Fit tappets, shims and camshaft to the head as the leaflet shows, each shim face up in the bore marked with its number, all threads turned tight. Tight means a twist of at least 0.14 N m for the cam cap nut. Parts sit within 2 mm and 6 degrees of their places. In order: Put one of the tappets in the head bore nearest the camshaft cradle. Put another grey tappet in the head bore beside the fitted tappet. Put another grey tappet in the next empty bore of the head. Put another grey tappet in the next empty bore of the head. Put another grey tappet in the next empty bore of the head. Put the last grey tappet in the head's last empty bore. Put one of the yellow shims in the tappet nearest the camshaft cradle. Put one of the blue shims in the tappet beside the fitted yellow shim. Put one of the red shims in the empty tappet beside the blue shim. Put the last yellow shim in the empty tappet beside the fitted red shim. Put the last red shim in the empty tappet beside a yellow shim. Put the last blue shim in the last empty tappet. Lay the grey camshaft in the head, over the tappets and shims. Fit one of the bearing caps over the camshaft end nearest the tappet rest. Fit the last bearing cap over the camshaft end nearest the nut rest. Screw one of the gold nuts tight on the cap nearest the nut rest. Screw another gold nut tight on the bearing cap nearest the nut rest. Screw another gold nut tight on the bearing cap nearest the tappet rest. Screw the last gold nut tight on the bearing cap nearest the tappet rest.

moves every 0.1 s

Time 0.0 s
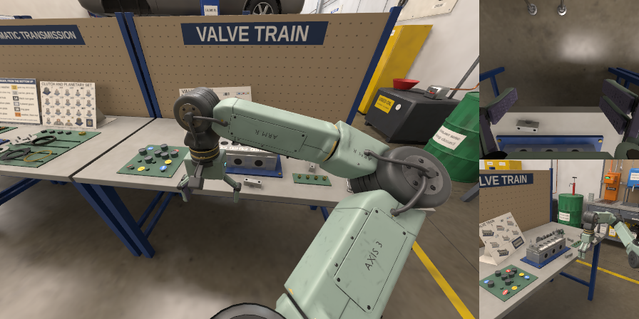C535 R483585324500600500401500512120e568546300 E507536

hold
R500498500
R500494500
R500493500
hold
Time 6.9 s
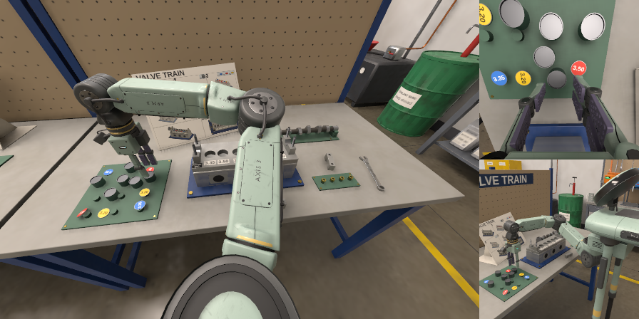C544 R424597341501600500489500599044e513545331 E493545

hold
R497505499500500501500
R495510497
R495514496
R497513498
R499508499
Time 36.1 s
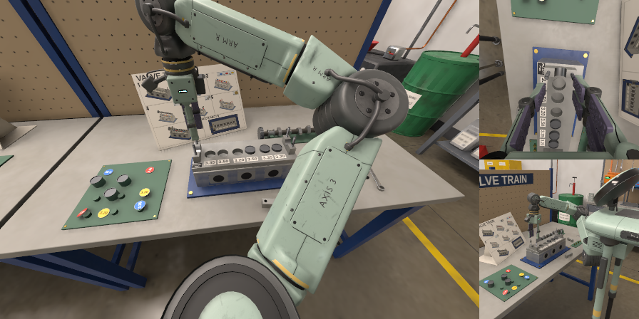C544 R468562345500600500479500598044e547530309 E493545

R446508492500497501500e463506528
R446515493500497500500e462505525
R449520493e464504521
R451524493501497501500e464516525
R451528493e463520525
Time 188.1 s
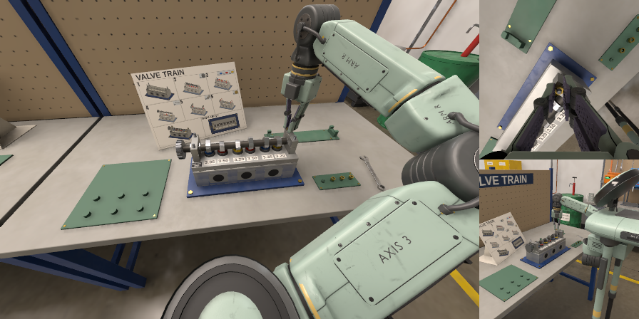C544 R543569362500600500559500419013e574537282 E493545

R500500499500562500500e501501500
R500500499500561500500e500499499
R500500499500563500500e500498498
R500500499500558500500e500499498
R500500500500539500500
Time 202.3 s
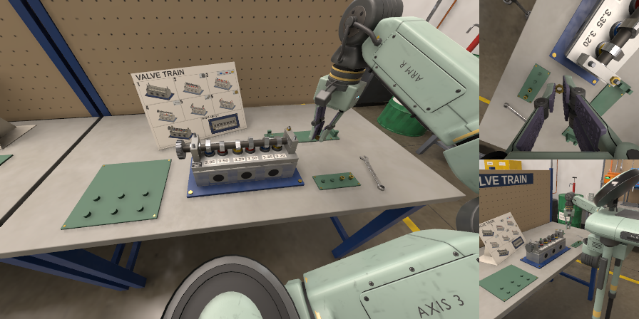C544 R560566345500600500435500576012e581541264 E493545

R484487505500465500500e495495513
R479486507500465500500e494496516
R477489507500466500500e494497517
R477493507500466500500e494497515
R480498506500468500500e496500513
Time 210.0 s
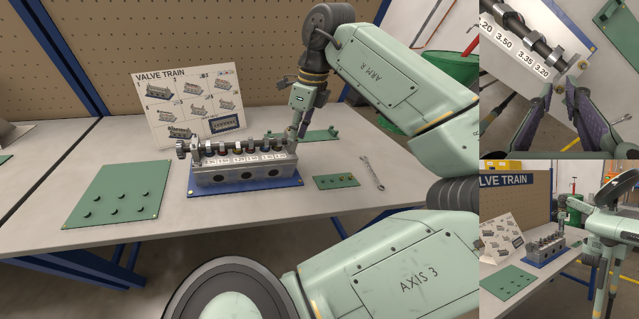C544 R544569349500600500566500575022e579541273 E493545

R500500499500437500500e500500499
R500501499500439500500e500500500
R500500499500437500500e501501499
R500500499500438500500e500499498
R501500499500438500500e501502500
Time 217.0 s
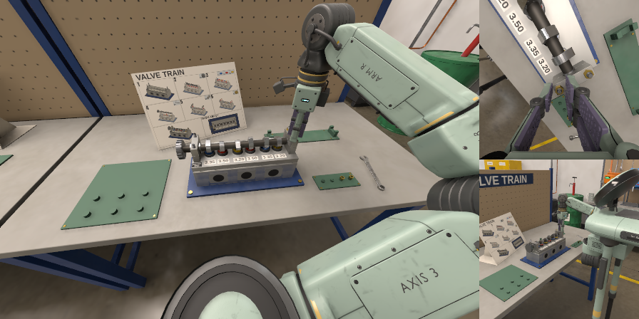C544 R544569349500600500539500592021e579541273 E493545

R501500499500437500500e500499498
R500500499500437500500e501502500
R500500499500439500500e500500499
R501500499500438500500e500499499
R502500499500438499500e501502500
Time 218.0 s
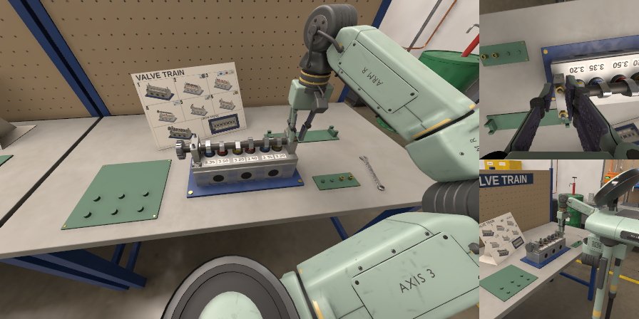C544 R544569348500600500400500500021e580544273 E493545

hold
R500500500
R501500500500500500489
hold
R500500500
hold
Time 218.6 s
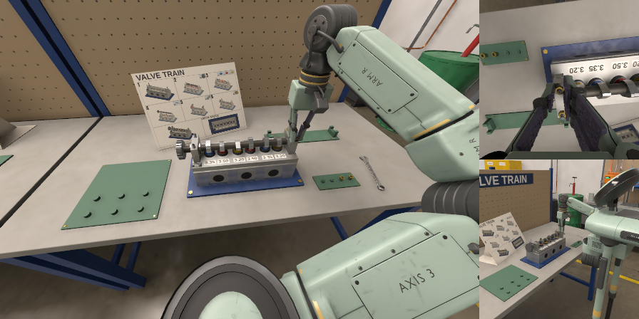C544 R544569348500600500400500498013e580545273 E493545

hold
hold
R500499500500514500497
R500499500500537500497
R499499500500554500497
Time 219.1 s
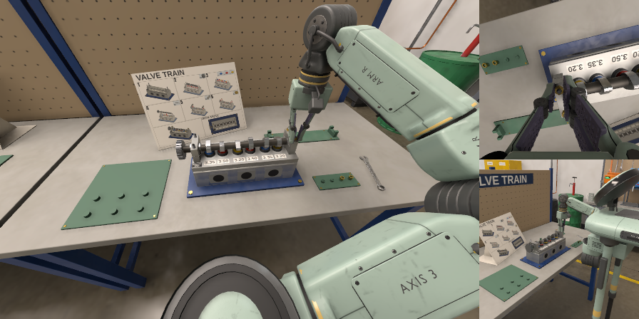C544 R544569348500600500402500520013e580543272 E493545

R499499500500562500497e496489495
R499500501500563500497e498497500
R500499501500563500497e500501502
R500499501500562500506e500500501
R500500501500562500500e500501502
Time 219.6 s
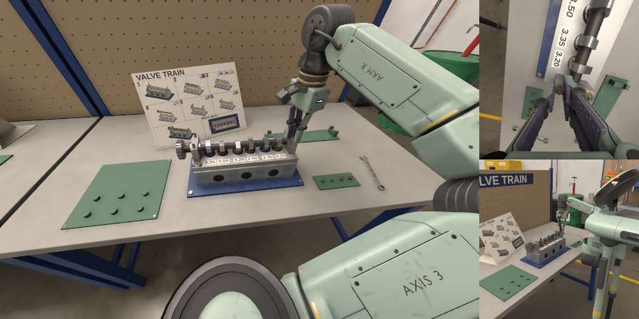C544 R544569348500600500472500596013e579540271 E493545

R500500501500562500500e500501502
R500500501500563500500e500501501
R501500501500563500500e500500500
R501500500500562500500e500500500
R501500500500562500500e500499500
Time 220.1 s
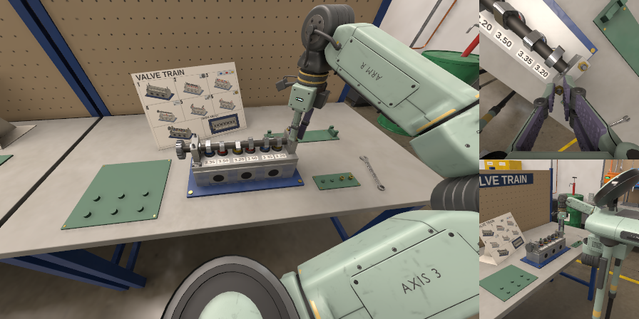C544 R544569349500600500565500576013e579540272 E493545

R501500500500562500500e500500500
R501500500500563500500e500500500
R501500500500562500500e500501500
R501500500500563500500e500500500
R501500499500562500500e500500500
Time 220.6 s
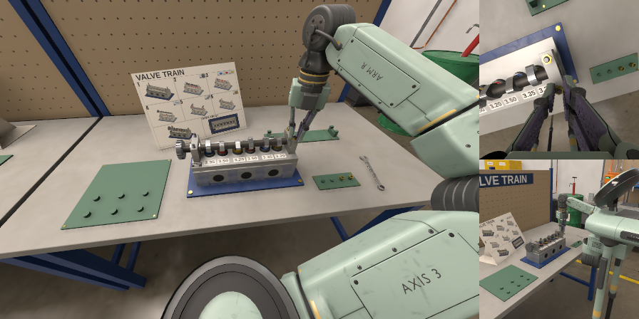C544 R544569349500600500595500468013e579540272 E493545

R501500499500562500500e500499499
R501500499500561500500e500500499
R500500499500562500500e500500500
R500500499500562500500e500500500
R500500499500562500500e500500500
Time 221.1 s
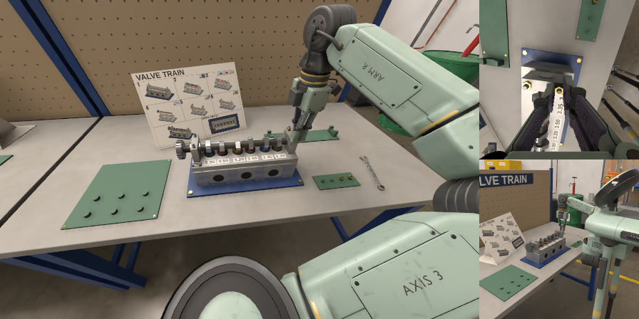C544 R545570349500600500516500401013e579540271 E493545

R500500499500563500500e500500499
R500500499500549500500
R500500500500525500500
Re500500500
hold
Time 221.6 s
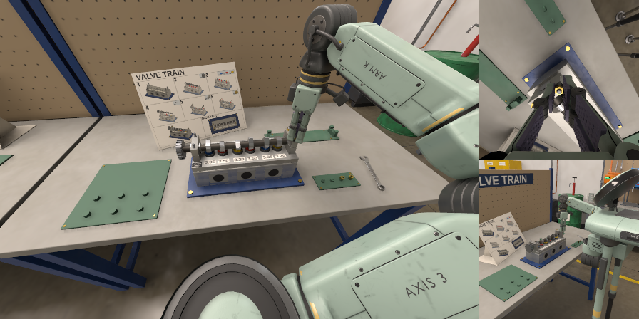C544 R545569348500600500451500413013e579539271 E493545

hold
hold
R500500500500500500510
R500500500500500500508
hold
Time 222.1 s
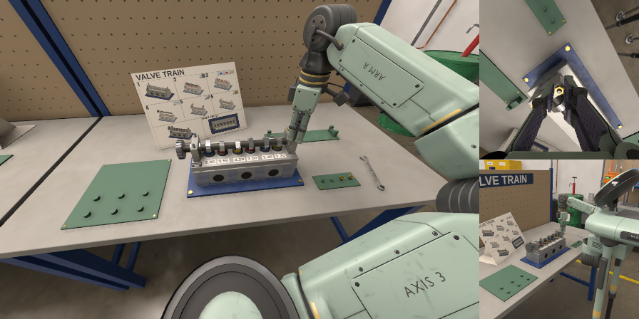C544 R545569348500600500451500413019e579539271 E493545

hold
R500499500500487500500
R500500501500464500500e503509505
R500500502500446500500e502507505
R500500502500439500500e500501501
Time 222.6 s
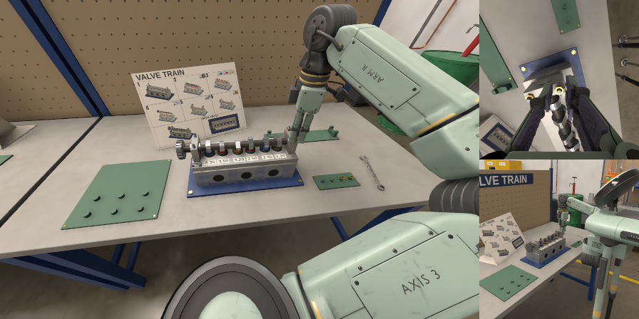C544 R545569349500600500492500400021e579542272 E493545

R500500501500439500500e500501502
R499500500500439500500e499498500
R499500501500437500500
R499500500500437500500e500500501
R499500501500437500500e500501502
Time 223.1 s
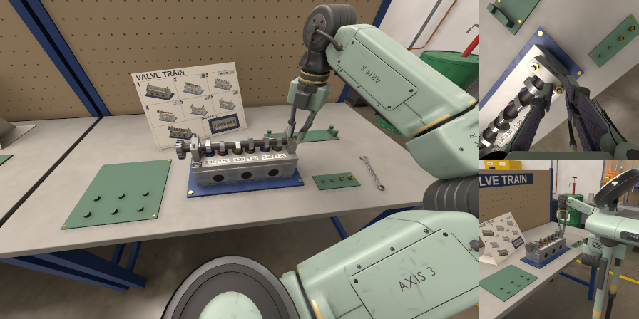C544 R544569349500600500585500447021e580542273 E493545

R499500500500439500500e499497499
R499500500500439500500e499499500
R499500499500437500500e500500500
R499500499500439500500e500499499
R499500499500438500500e501502501
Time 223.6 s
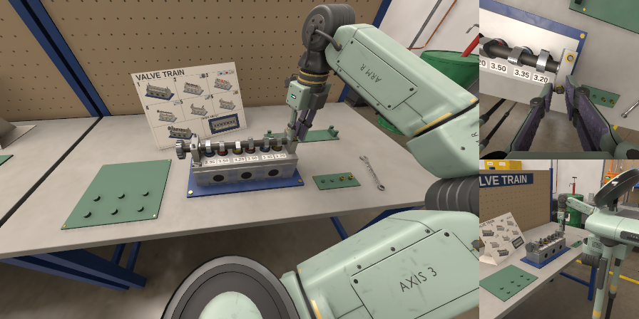C544 R544569349500600500587500550021e579542273 E493545

R499500499500437500500e500499499
R499500499500438500500e500500499
R500500499500439500500e500500499
R500500499500438500500e500499499
R501500499500438500500e501502500
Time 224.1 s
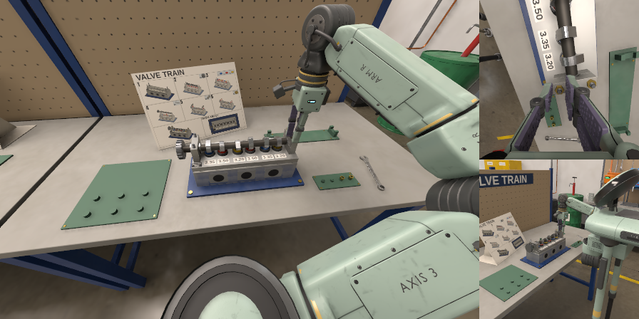C544 R544569349500600500495500600021e579542273 E493545

R501500499500439500500e500499498
R501500499500438500500e499496497
R501500499500439500500e500499499
R501500499500438500500e500499499
R501501500500437500500e501504502
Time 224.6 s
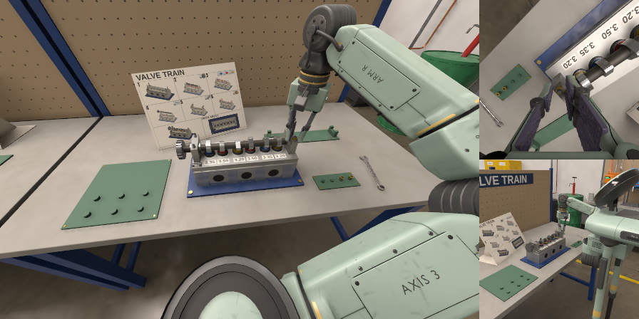C544 R544569348500600500415500552021e580542272 E493545

R501500500500450500500
R500500500500474500500
hold
R500500500
R500500500500500500500
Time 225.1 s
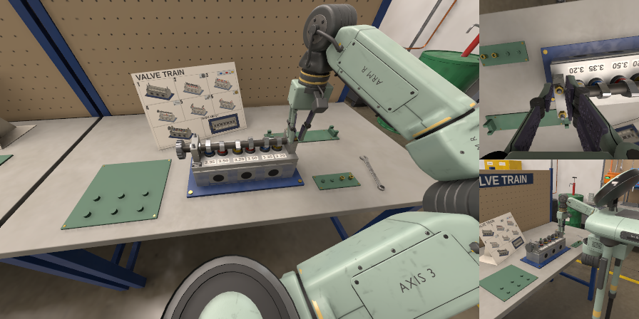C544 R544569348500600500400500499021e580544273 E493545

hold
hold
R500500500500500500489
hold
hold
hold
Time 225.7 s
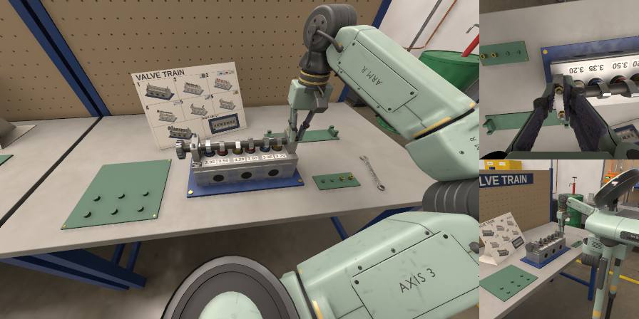C544 R544569348500600500400500499013e580544273 E493545

hold
hold
R500500500500513500497
R500500500500536500497
R499500500500554500497e496486493
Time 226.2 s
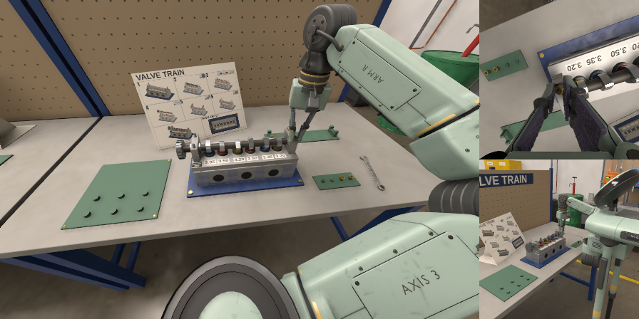C544 R544569348500600500402500521013e580542272 E493545

R499500500500561500497e498493497
R499500500500562500497e500499499
R500500501500563500497e500500501
R500500501500562500497e499499501
R500500501500561500497e499499501
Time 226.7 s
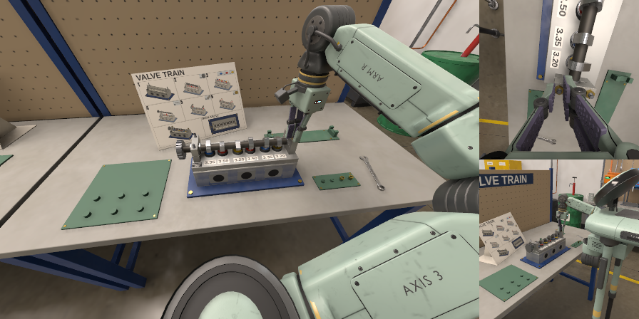C544 R544570349500600500482500598013e579540271 E493545

R500500501500563500497e499499501
R500500501500563500497e500500501
R500500501500562500497e500500501
R501500501500562500497e500500500
R501500500500561500497e499499500
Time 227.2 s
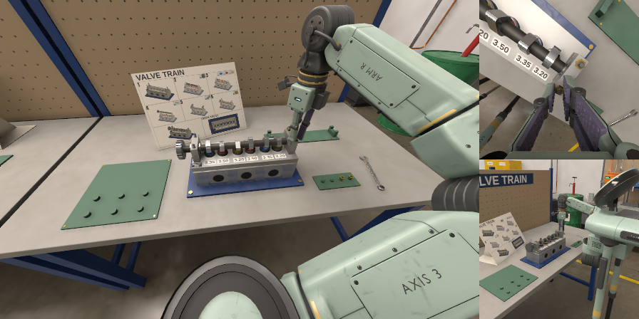C544 R544570349500600500579500561013e579540272 E493545

R501500500500562500506e500500500
R501500500500563500500e500500501
R501500500500561500500e500500501
R501500500500561500500e500500500
R501500500500561500500e500499499
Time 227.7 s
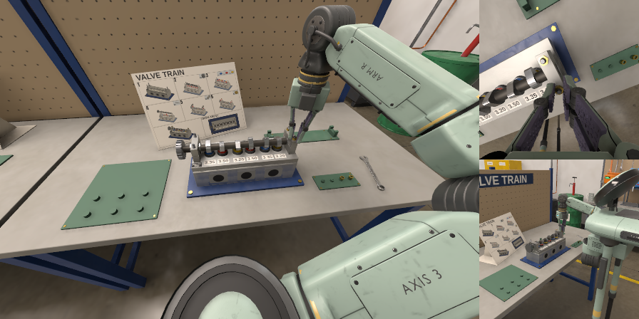C544 R544570349500600500595500468013e579540272 E493545

R501500499500563500500e500499499
R501500499500562500500e500500499
R501500499500562500500e500501500
R500500499500563500500e500501500
R500500499500563500500e500500500
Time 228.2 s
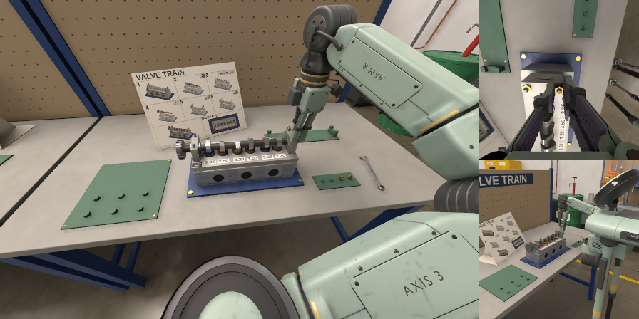C544 R545570349500600500504500400013e579540271 E493545

R500500499500563500500e500499499
R500500499500548500500
R500500500500526500500
R500500500500508500500
hold
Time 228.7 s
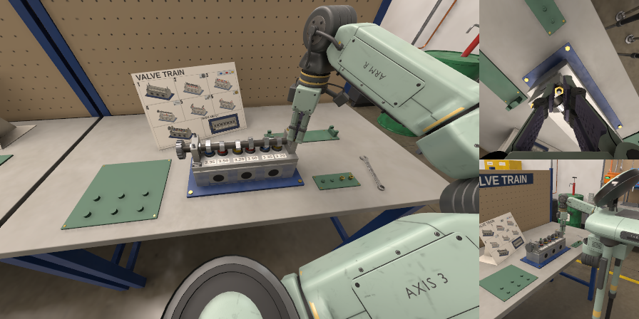C544 R545570348500600500451500413013e578538270 E493545

hold
R500500500500500500510
R500500500500500500509
hold
hold
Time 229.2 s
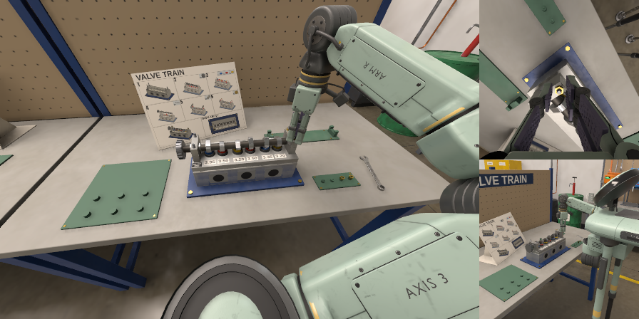C544 R545570348500600500451500413022e578538270 E493545

R500500501500487500500e503509505
R500500501500464500500
R500500501500445500500e503510506
R500500501500439500500e500502502
R500500501500439500500e499499501
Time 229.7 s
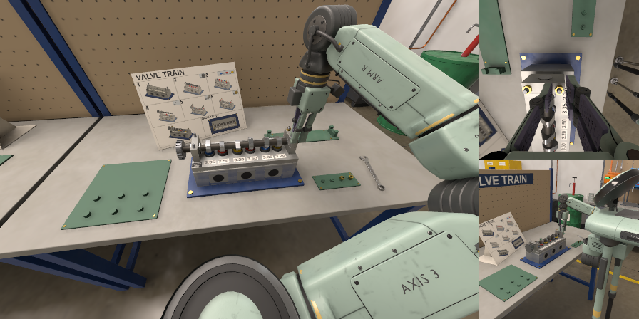C544 R545569349500600500524500403022e580542272 E493545

R499500501500438500500e499498501
R499500501500438500500e500501502
R499500500500438500500e499498500
R499500500500438500500e500501501
R499500500500438500500e499498500
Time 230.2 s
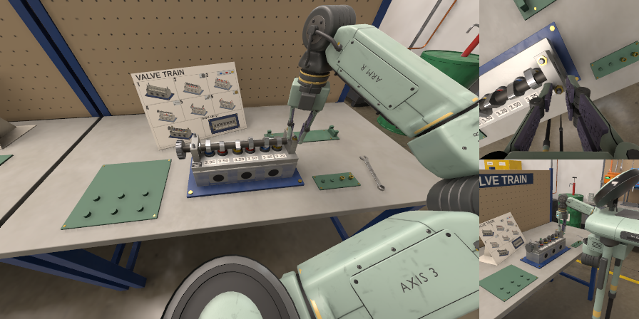C544 R544570349500600500597500476022e579542273 E493545

R499500500500437500500e500499500
R499500500500438500500e500500501
R499500499500438500500e500499499
R499500499500438500500e501503500
R500500499500438500500e500499499
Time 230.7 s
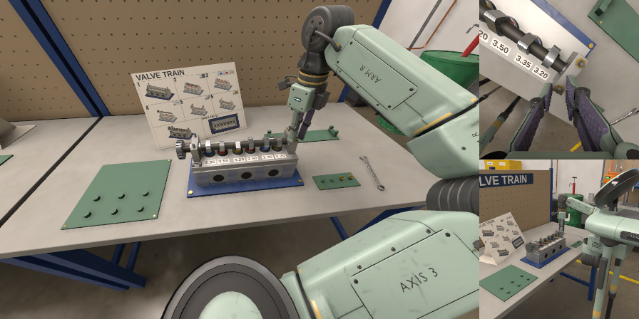C544 R544570349500600500566500575022e579542273 E493545

R499500499500438500500e500500499
R500500499500438500500e500500499
R500500499500439500500e500499498
R501500499500438500500e501502500
R500500499500438500500e500499498
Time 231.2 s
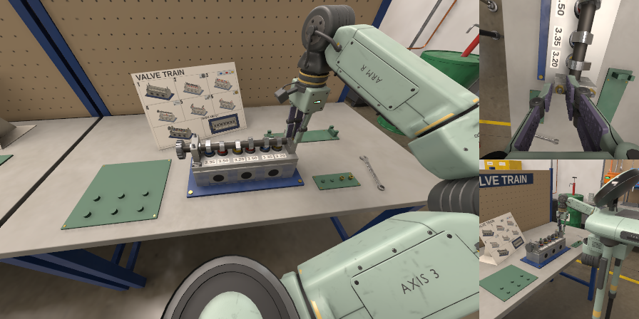C544 R544570348500600500463500593022e579542272 E493545

R500500499500437500500e501502500
R501500499500439500500e500499499
R501500500500438500500e501501499
R502500500500438500500e500500500
R501500500500452500500
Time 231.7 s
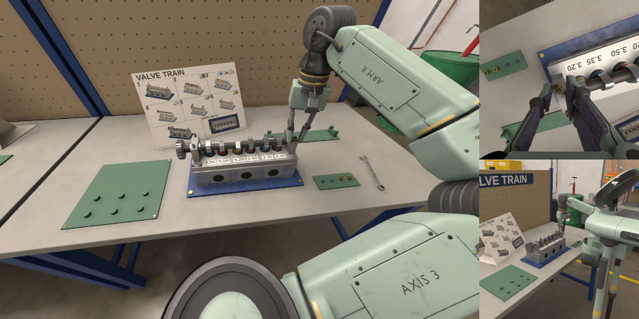C544 R544570348500600500401500512022e580542272 E493545

R501500500500475500500
hold
hold
hold
R500500500500500500479
hold
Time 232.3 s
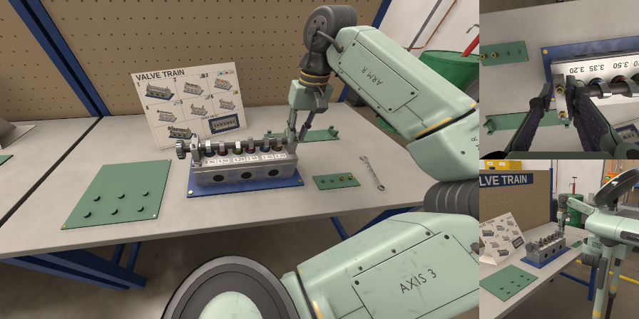C544 R544570348500600500400500499021e580544273 E493545

hold
hold
R500500500
hold
hold
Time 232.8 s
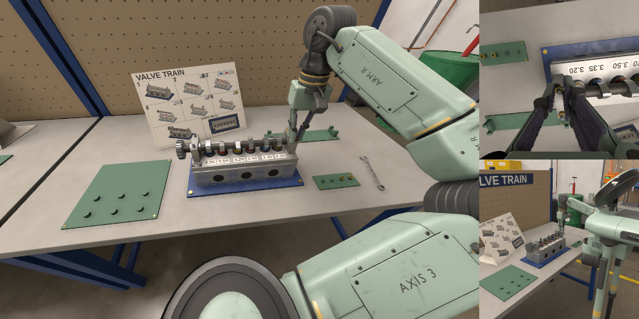C544 R544570348500600500400500499013e580544273 E493545

hold
R500500500500512499500
R500500500500533500500
R499500500500549500500e497488493
R499500500500556500500e498493496
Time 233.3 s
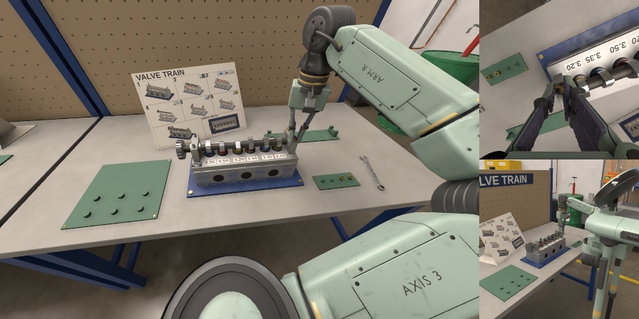C544 R544570348500600500407500537012e579540271 E493545

R499500500500557500500e499498499
R499500500500556500500e499499500
R499500500500556500500e500501502
R500500500500556500500e500501502
R500500501500556500500e500500501
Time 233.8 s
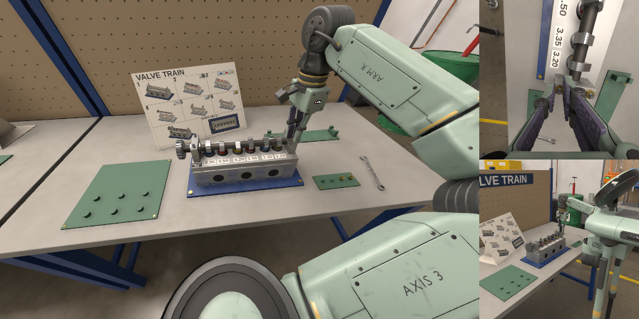C544 R544570348500600500480500598012e579540271 E493545

R500500501500557500500e499498501
R500500501500556500500e500500501
R500500501500556500500e500500501
R500500500500557500500e500500500
R500500500500556500500e499499500
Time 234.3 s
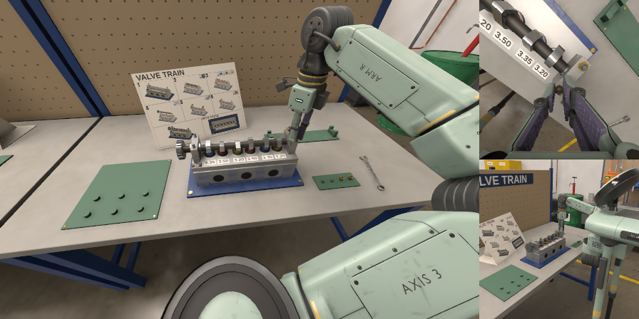C544 R544570349500600500565500576012e579540272 E493545

R501500500500556500500e499499499
R501500500500556500500e500501500
R501500500500557500500e501501500
R501500500500557500500e501501500
R501500500500556500500e500499499
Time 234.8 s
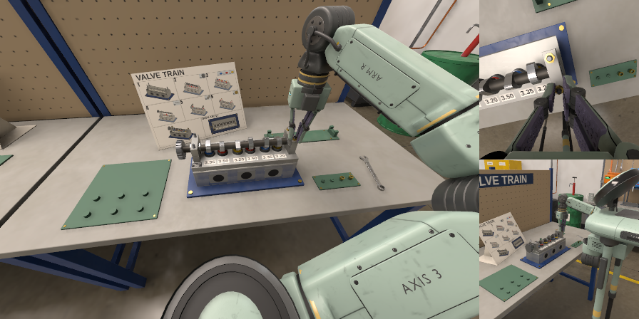C544 R544570349500600500597500477012e579540272 E493545

R501500500500556500500e500499499
R501500499500550500500e500499499
R500500500500538500500e500500499
R500500500500530500500e500500500
R500500500500526500500e500500500
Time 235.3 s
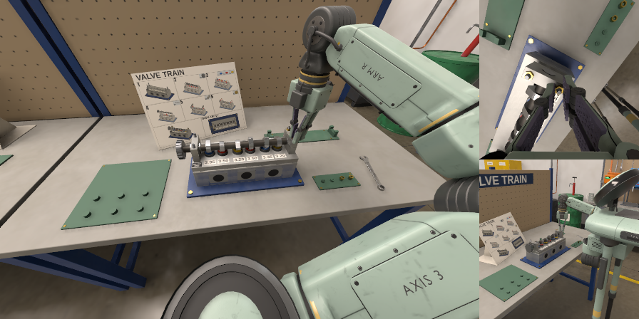C544 R545570349500600500557500418012e579539271 E493545

R500500500500526500500e500500500
R500500500500526500500e500500500
R500500500500521500500e501502501
hold
R500500500500504500500
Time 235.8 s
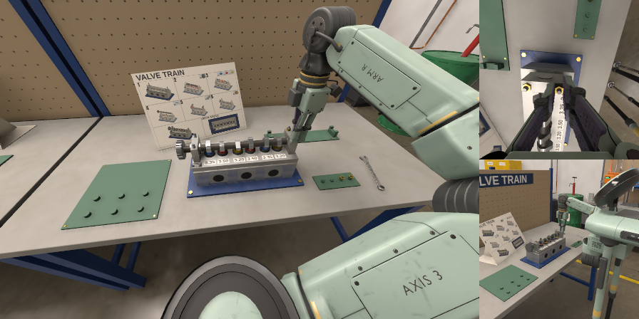C544 R545570349500600500520500402012e579540271 E493545

hold
hold
R500500500500501500510
R500500500500501500508
hold
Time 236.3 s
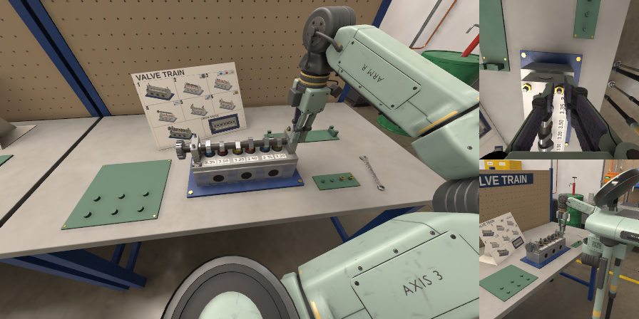C544 R545570349500600500519500402016e579540271 E493545

hold
hold
hold
R500493500
R501486500500499500500
R507481498500494500500
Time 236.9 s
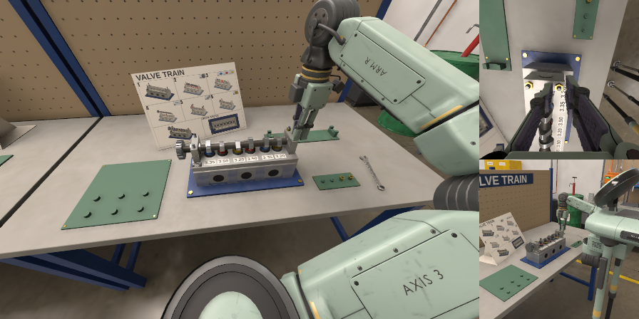C544 R545566349500600500520500402020e578539272 E493545

R517484496500488500500
R531494493500480500500e506506490
R540506492500474500500e508508482
R540516492500469500500e508506478
R535521492500466500500e508507479
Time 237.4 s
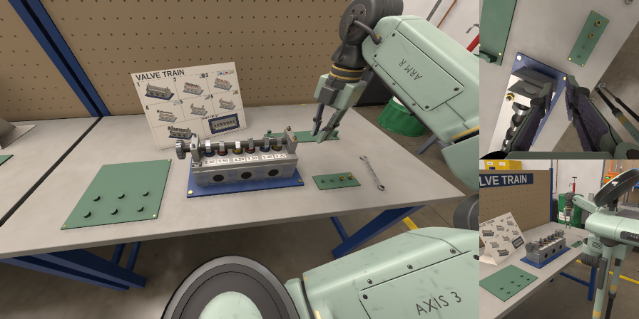C544 R561567345500600500558500419020e581541265 E493545

R532527493500466500500e508509481
R534532493500466499500e508513481
R534534493500466499500e509518483
R534534492500466500500e507513482
R534534492500466500500e507515484
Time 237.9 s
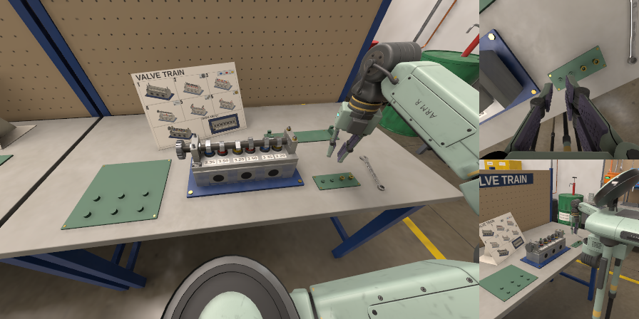C544 R579584342500600500594500466020e585547256 E493545

R534534492500466500500e505512485
R532534493500467500500e504511486
R529530494501471499500e504512489
R519524496501481499500e504513492
R509519498500491499500
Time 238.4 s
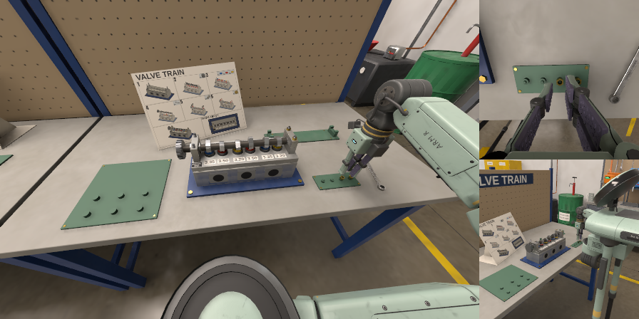C544 R592599339500600500599500511020e587554250 E493545

R502510500500497500500
R500504500
hold
hold
R499505500
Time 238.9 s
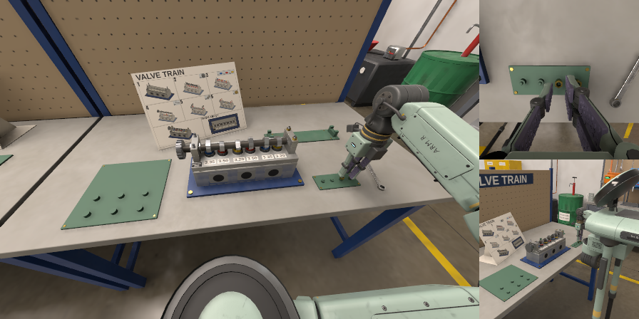C544 R592600339500600500599500513020e588555250 E493545

R499509500
R499512500
R500511500
R500507500
hold
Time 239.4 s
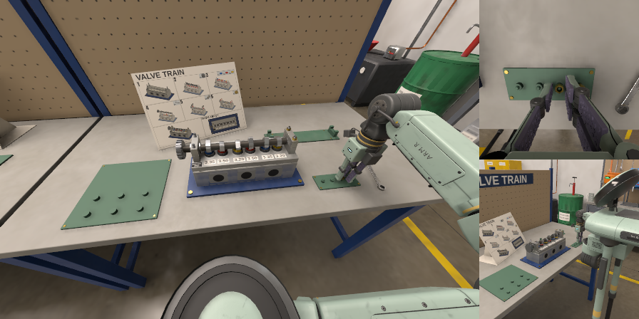C544 R592605339500600500599500513020e588558249 E493545

hold
R500500500500500500489
hold
hold
hold
hold
